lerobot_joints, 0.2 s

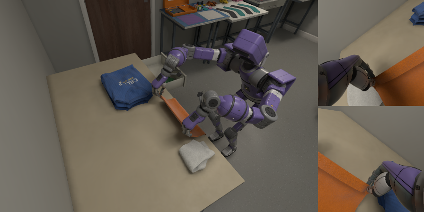R joints 137 30 -80 70 73 -82 39, 698 -154 904, -11 0 -99, 99 0 -11, 0, tips 15 40 123, 22 55 125, 4 55 125, -12 49 122. L joints 133 31 -73 70 68 -85 37, 699 165 905, -10 0 -99, -99 0 10, 0, tips 17 -43 122, 22 -59 125, 4 -55 124, -13 -52 122. Torso joints 217. Base. Camera 1125 583 1697, -34 -60 -73, -88 48 2
{"right_j1.pos": 137.1, "right_j2.pos": 30.4, "right_j3.pos": -80.3, "right_j4.pos": 69.6, "right_j5.pos": 72.6, "right_j6.pos": -81.6, "right_j7.pos": 39.0, "right_grip.pos": 0, "right_thumb_x.pos": 15.4, "right_thumb_y.pos": 40.4, "right_thumb_z.pos": 123.4, "right_index_x.pos": 22.4, "right_index_y.pos": 54.9, "right_index_z.pos": 125.5, "right_middle_x.pos": 4.2, "right_middle_y.pos": 55.4, "right_middle_z.pos": 125.4, "right_ring_x.pos": -12.3, "right_ring_y.pos": 48.9, "right_ring_z.pos": 121.8, "left_j1.pos": 133.2, "left_j2.pos": 30.9, "left_j3.pos": -72.9, "left_j4.pos": 70.0, "left_j5.pos": 67.9, "left_j6.pos": -84.7, "left_j7.pos": 36.8, "left_grip.pos": 0, "left_thumb_x.pos": 16.9, "left_thumb_y.pos": -42.8, "left_thumb_z.pos": 122.4, "left_index_x.pos": 21.8, "left_index_y.pos": -58.5, "left_index_z.pos": 125.2, "left_middle_x.pos": 3.5, "left_middle_y.pos": -55.0, "left_middle_z.pos": 124.2, "left_ring_x.pos": -12.8, "left_ring_y.pos": -52.3, "left_ring_z.pos": 121.6, "t1.pos": 217.2, "forward.pos": 0.0, "left.pos": 0.0, "turn_left.pos": 0.0}

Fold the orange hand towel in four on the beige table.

{"right_j1.pos": 137.1, "right_j2.pos": 30.4, "right_j3.pos": -80.2, "right_j4.pos": 69.7, "right_j5.pos": 72.6, "right_j6.pos": -81.6, "right_j7.pos": 39.0, "right_grip.pos": 0, "right_thumb_x.pos": 17.7, "right_thumb_y.pos": 57.7, "right_thumb_z.pos": 115.8, "right_index_x.pos": 20.4, "right_index_y.pos": 42.0, "right_index_z.pos": 120.2, "right_middle_x.pos": 4.6, "right_middle_y.pos": 49.0, "right_middle_z.pos": 122.5, "right_ring_x.pos": -12.3, "right_ring_y.pos": 48.8, "right_ring_z.pos": 121.8, "left_j1.pos": 133.2, "left_j2.pos": 30.9, "left_j3.pos": -72.9, "left_j4.pos": 70.0, "left_j5.pos": 67.8, "left_j6.pos": -84.7, "left_j7.pos": 36.7, "left_grip.pos": 0, "left_thumb_x.pos": 17.3, "left_thumb_y.pos": -57.6, "left_thumb_z.pos": 116.1, "left_index_x.pos": 20.6, "left_index_y.pos": -46.6, "left_index_z.pos": 120.8, "left_middle_x.pos": 4.1, "left_middle_y.pos": -52.2, "left_middle_z.pos": 123.0, "left_ring_x.pos": -12.8, "left_ring_y.pos": -52.2, "left_ring_z.pos": 121.6, "t1.pos": 217.2, "forward.pos": 0.1, "left.pos": 0.2, "turn_left.pos": 0.0}
